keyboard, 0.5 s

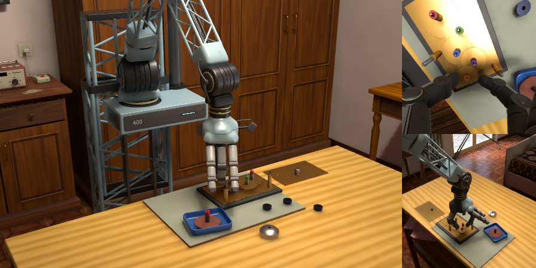R 49 620 1324, 1 100 -1, 3 -1 -100, 33, tips 0 -29 176, 30 122 159, 0 27 178, -30 124 157. Camera 699, 0 35 94, 100 1 0

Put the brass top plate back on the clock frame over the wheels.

> d50 r46 w28
